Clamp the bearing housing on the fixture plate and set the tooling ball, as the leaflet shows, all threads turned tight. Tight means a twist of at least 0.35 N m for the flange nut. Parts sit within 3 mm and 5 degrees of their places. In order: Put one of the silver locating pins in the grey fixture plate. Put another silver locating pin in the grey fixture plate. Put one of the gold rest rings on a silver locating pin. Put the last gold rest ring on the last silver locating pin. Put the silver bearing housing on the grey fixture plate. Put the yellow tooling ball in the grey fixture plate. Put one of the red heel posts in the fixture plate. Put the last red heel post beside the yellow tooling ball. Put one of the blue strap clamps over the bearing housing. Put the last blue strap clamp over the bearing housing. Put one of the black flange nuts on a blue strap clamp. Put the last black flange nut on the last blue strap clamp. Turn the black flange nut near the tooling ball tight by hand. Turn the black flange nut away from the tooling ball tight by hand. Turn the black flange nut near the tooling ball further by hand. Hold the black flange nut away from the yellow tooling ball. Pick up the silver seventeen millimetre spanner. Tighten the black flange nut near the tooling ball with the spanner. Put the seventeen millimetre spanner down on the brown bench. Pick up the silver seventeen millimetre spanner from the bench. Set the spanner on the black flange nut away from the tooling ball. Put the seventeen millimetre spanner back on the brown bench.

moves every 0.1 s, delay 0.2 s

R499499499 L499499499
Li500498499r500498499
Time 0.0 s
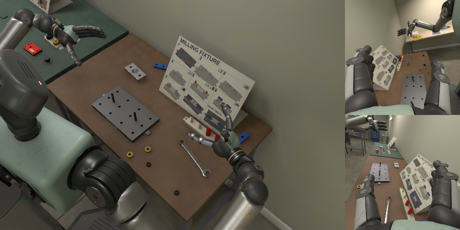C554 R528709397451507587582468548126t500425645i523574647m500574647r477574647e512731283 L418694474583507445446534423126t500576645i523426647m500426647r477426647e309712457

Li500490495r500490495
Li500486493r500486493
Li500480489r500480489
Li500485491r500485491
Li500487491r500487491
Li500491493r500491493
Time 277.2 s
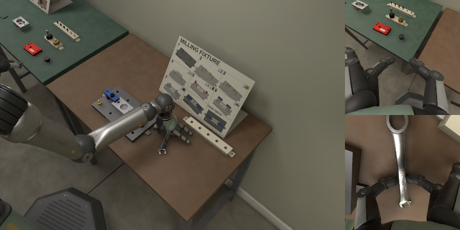C554 R493788434507600499596493473013t500483628i523601631m500513630r477602630e418726380 L314744506521564574596500473030t500524645i523399631m500477646r477400632e245722397

Ri500496503r500495504
Rr500495504
hold
R499499499
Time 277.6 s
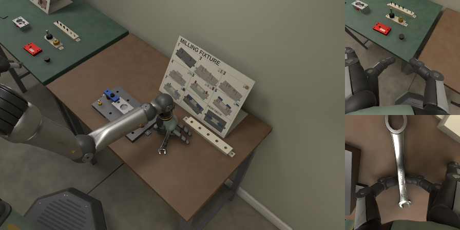C554 R493787434507600499596493473013t500482628i523595636m500513630r477596635e418726380 L314744506521564574596500473030t500524645i523399631m500477646r477400632e245722397

R499498499
R499497499
R499497499t500503499i500499501m500495499
R500497499
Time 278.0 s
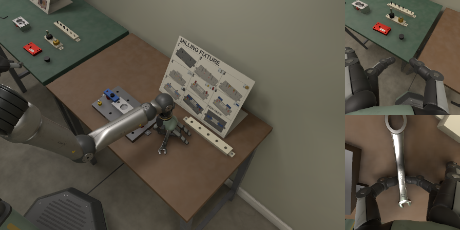C554 R493787434507600499596493473012t500482628i523593636m500512630r477593637e418726379 L314744506521564574596500473030t500524645i523399631m500477646r477400632e245722397

R500497499t500504498i500498501m500494498r500499501
R500497499t500505498m500493497r500498501
R499497499t500506498i500498501m500492496
R499496499t500506497i500496503m500491495r500498501
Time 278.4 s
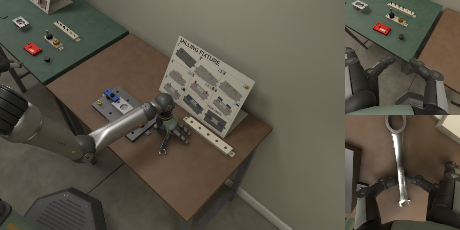C554 R493786434507600499596493473012t500482629i523592638m500512631r477593637e418726379 L314744506521564574596500473030t500524645i523399631m500477646r477400632e244722397

R499496500t500507497i500495503m500490494r500496502
R499496500i500495503m500488493r500494503
R499495499r500494504
R500494499t500508496i500495502m500487492r500494503
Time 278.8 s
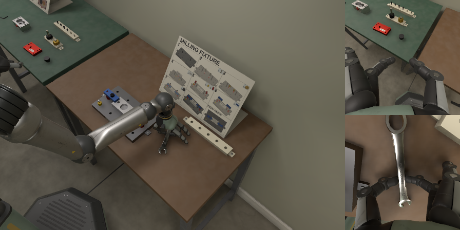C554 R493785434507600499596493473011t500483629i523587640m500512632r477589639e418726379 L314744506521564574596500473030t500524645i523399631m500477646r477400632e244722397

R500491499i500495503m500486492r500494503
R499488500i500494503
R499485499m500486491r500496502
R499480499
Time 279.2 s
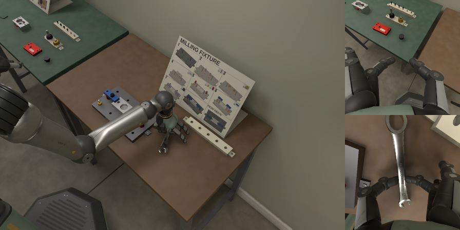C554 R493783434507600499596493473011t500484629i523582643m500512632r477581643e418726379 L314744506521564574596500473030t500524645i523399631m500477646r477400632e244722397

R499475501
R497471507500499500500
R494469515500498500500t500507496i500498501
R490476527500497500500
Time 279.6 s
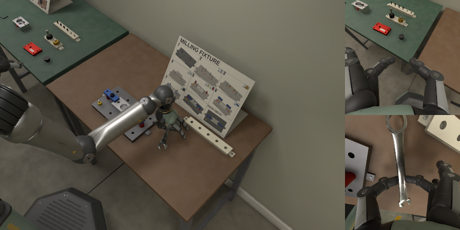C554 R493772435507600499596493474011t500484629i523579644m500512632r477578645e419725379 L314744506521564574596500473030t500524645i523399631m500477646r477400632e244722397

R487485537500496500500
R484493541500495501500
R484496542500495500500
R483497541500495500500
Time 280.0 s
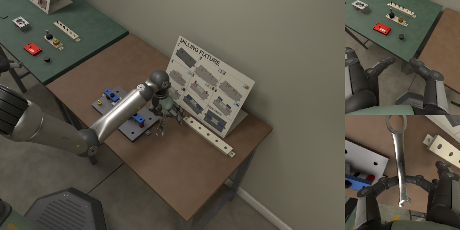C554 R488765450507600499598493480011t500484629i523578645m500512632r477578645e421723386 L314744506520564574596500473030t500524645i523399631m500477646r477400632e245722397

R482497540500495500500
R480497539501495500500
R477497538501495500500
R472497534501495500500
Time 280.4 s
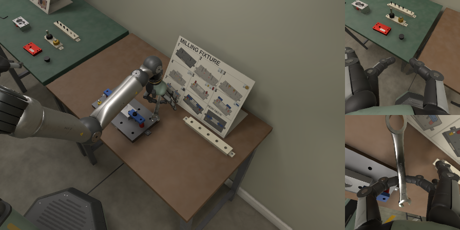C554 R481765466507600499599493486011t500484629i523578645m500512632r477578645e422719394 L314744506520564574596500473030t500524645i523399631m500477646r477400632e244722397

R467497528500495500500
R464497517500495500500
R463497508501496500500
R467498502501497500500
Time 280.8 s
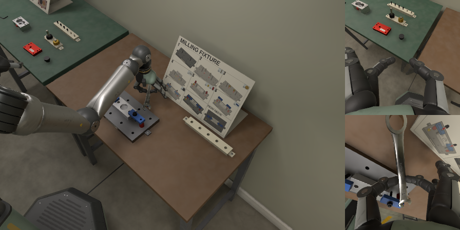C554 R468764480507600499600493494011t500484629i523578645m500512632r477578645e419717402 L314744506521564574596500473030t500524645i523399631m500477646r477400632e244722397

R473499500
R483504499
R492507499500499500500
R497506499
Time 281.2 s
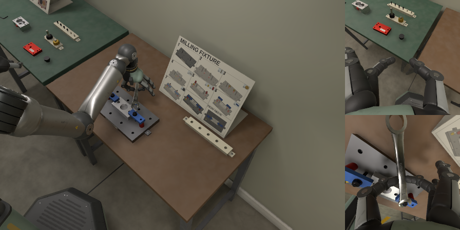C554 R455764481508600501600493498011t500484629i523578645m500512632r477578645e414720400 L314744506521564574596500473030t500524645i523399631m500477646r477400632e244722397

R499501499500500501500t500507497m500485490
hold
hold
hold
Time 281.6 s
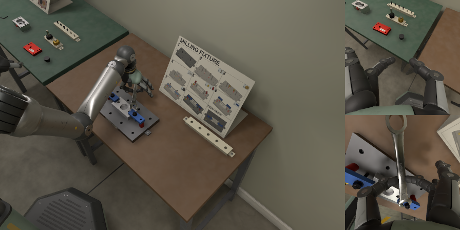C554 R454766481507600500600493498011t500484629i523578645m500512632r477578645e413721399 L314744506521564574596500473030t500524645i523399631m500477646r477400632e244722397

hold
hold
R500500498500500497500
R500502497500500495500
R500502496500500495500
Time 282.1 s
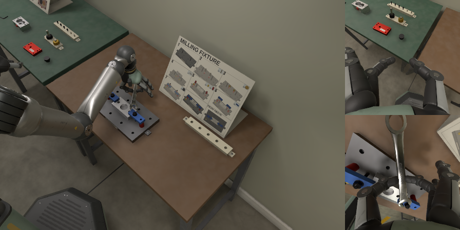C554 R454766481507600500600493498011t500483629i523578645m500512632r477578645e413721399 L314744506521564574596500473030t500524645i523399631m500477646r477400632e244722397

R500501496500501496500
R499501496500500496500
R500501497500500497500
R500500498500500498500
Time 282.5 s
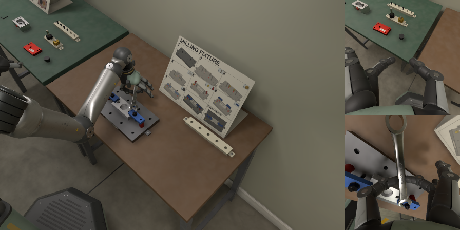C554 R454767480514599500599486497011t500483629i523578645m500512632r477578645e414721396 L314744506521564574596500473030t500524645i523399631m500477646r477400632e244722397

hold
hold
hold
hold
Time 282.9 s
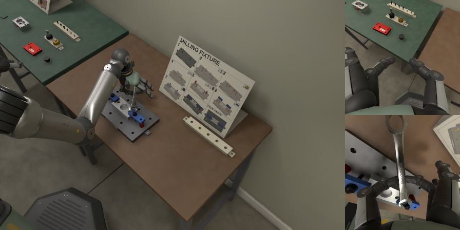C554 R454768480517599500599483498011t500483629i523578645m500512632r477578645e415722395 L314744506521564574596500473030t500524645i523399631m500477646r477400632e244722397

R500499496
R501498493501500501500
R502498491
R501498492
R500499494
hold
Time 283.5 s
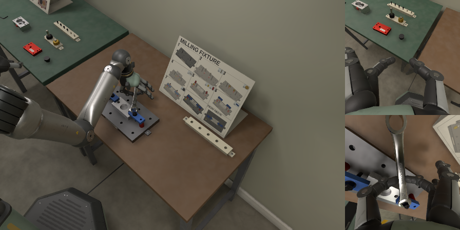C554 R454768478516599501599484498011t500483629i523578645m500512632r477578645e414723393 L314744506521564574596500473030t500524645i523399631m500477646r477400632e244722397

R500499499
hold
hold
R500499496
R501499494
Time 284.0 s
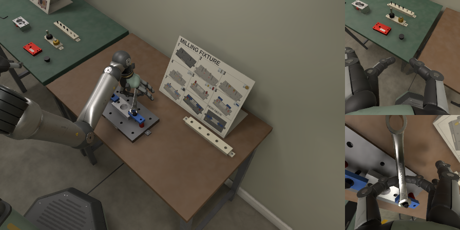C554 R455768476516599501599484498011t500483629i523578645m500512632r477578645e414723392 L314744506521564574596500473030t500524645i523399631m500477646r477400632e244722397

R501499493
R501499494500500501500
R502499496500501501500
R502499498500502500500
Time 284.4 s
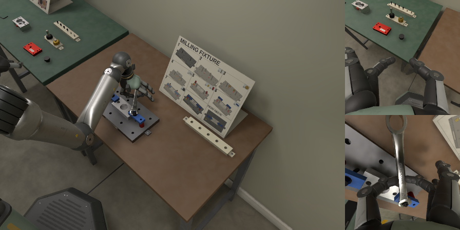C554 R455768474516599501599484498011t500483629i523578645m500512632r477578645e414724390 L314744506521564574596500473030t500524645i523399631m500477646r477400632e244722397

R503500499500504500500
R503500499500505500500
R504500499500505500500
R504500499500504500500
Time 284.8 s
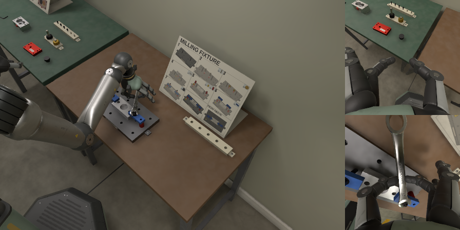C554 R456768474515599500599485493011t500483629i523578645m500512632r477578645e414724390 L314744506521564574596500473030t500524645i523399631m500477646r477400632e244722397

R503499499500503500500
R502499499500503500500
R502499499
hold
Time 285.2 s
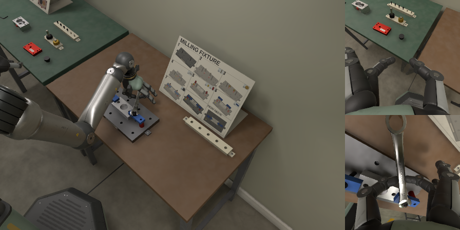C554 R458768474515599499598485488011t500483629i523578645m500512632r477578645e415723391 L314744506521564574596500473030t500524645i523399631m500477646r477400632e244722397

hold
hold
R503499498500504499500t500507497m500485489
R506499498500509499500
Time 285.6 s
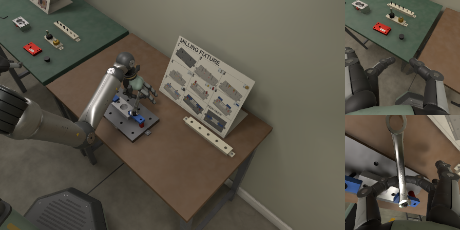C554 R458768474515599499598485487011t500483629i523578645m500512632r477578645e416723392 L314744506521564574596500473030t500524645i523399631m500477646r477400632e244722397

R508499497500510500500
R508499497501510500500
R508499497501510500500
R507499497500510500500
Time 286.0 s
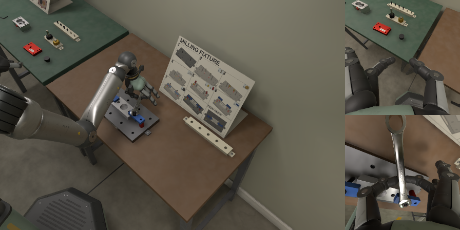C554 R461768473515599497596485475011t500483629i523578645m500512632r477578645e417722392 L314744506521564574596500473030t500524645i523399631m500477646r477400632e244722397

R507499497500510500500
R508499496500510500500
R508499496500510500500
R507499495500510500500
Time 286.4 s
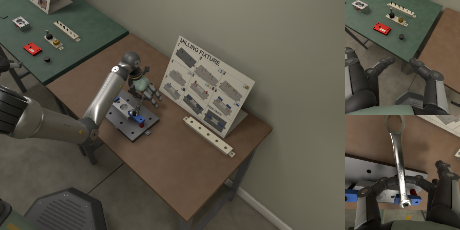C554 R464768472514599495591485461011t500483630i523578645m500511632r477578645e419721393 L314744506521564574596500473030t500524645i523399631m500477646r477400632e244722397

R507499495500510499500
R507499495500509499500
R504499497500506500500
hold
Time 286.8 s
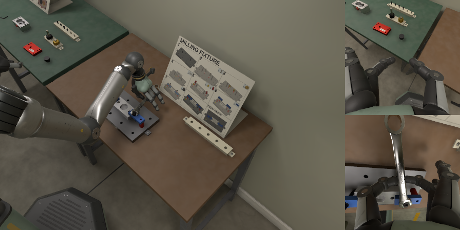C554 R467769471514599493584485448011t500483630i523578645m500511632r477578645e421720394 L314744506521564574596500473030t500524645i523399631m500477646r477400632e244722397

R500499499
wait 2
R502499497500503500500
R505499496500507500500
R506499495500509500500
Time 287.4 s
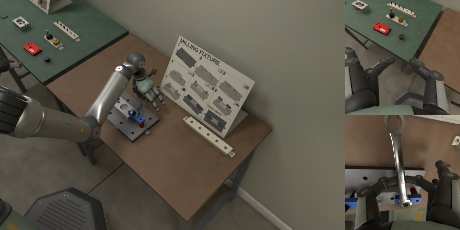C554 R468769470513599492582485445011t500483630i523578645m500511632r477578645e421720395 L314744506521564574596500473030t500524645i523399631m500477646r477400632e244722397

R506499494500509500500
R506499494500509500500
R505499494500509499500
R505499494500509499500
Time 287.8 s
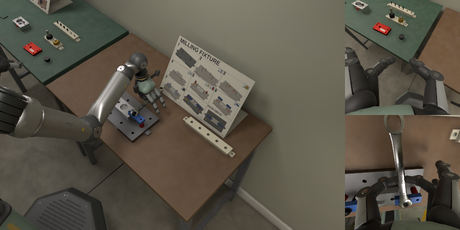C554 R470769469512599491575485436011t500482630i523578645m500511632r477578645e422719395 L314744506521564574596500473030t500524645i523399631m500477646r477400632e244722397

R505499493500509500500
R506499493500509500500
R505499493500509500500
R503499495
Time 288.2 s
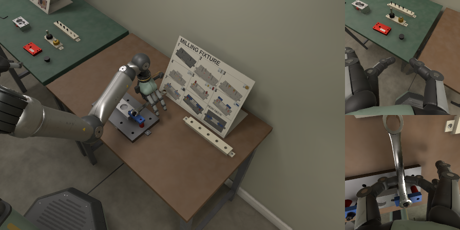C554 R472769467511599490566485426011t500482630i523578645m500511631r477578645e424718395 L314744506521564574596500473030t500524645i523399631m500477646r477400632e244722397

R501499497500502500500
hold
hold
R502499496500503499500t500508495m500487490
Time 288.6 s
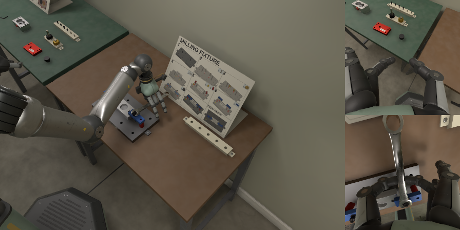C554 R473769465510599489560485421011t500482630i523578645m500511631r477578645e424718395 L314744506521564574596500473030t500524645i523399631m500477646r477400632e244722397

R503499495500506499500
R504500494500508500500
R504500493500508500500
R503499493500507500500
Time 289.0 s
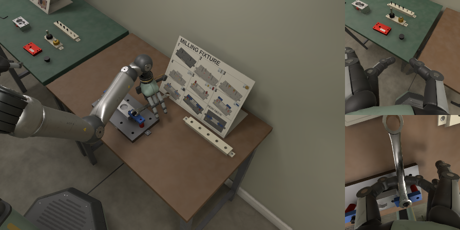C554 R474769464510599489557485419011t500482630i523578645m500511631r477578645e425718394 L314744506521564574596500473030t500524645i523399631m500477646r477400632e244722397

R503499494500507500500
R502499495
hold
hold
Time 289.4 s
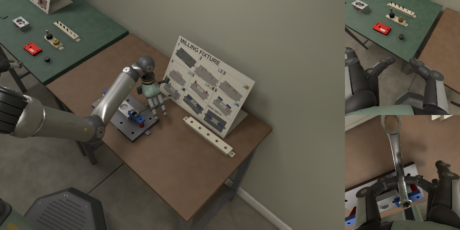C554 R475769463508599488548485413012t500481630i523578645m500511631r477578645e425718394 L314745506521564574596500473030t500524645i523399631m500477646r477400632e244722397

hold
R500499498500499500500
R499499498500497500500
R498500500500496500500m500488492
R497500501500495500500
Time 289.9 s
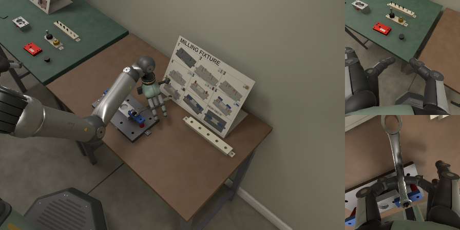C554 R475769462508599488547485413011t500481630i523578645m500511631r477578645e426718394 L314744506521564574596500473030t500524645i523399631m500477646r477400632e244722397

R497499501500495499500
R497499502500496499500
R498498502500497500500
R500497502
